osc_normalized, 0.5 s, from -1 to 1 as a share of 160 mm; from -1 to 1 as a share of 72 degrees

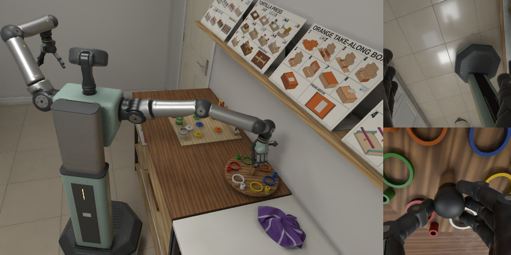R 11 -905 135, 0 0 -100, -94 -35 0, 34, tips 0 -24 144, 23 20 145, 0 28 147, -23 22 145. L 490 413 319, 0 0 -100, 0 -100 0, 126, tips 0 76 145, 23 -74 147, 0 -74 147, -23 -74 147. Base. Camera -1114 -498 1104, 81 -2 -58, 6 -99 12

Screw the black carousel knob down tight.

[0.000, -0.010, 0.000, -0.004, -0.001, -0.761, 0.70, 0.000, 0.009, 0.002, 0.000, -0.024, 0.000, 0.000, -0.017, -0.003, 0.000, -0.022, 0.000, 0.000, 0.000, 0.000, 0.000, 0.000, 0.000, -1.00, 0.000, 0.000, 0.000, 0.000, 0.000, 0.000, 0.000, 0.000, 0.000, 0.000, 0.000, 0.000, 0.000, 0.000, 0.000]
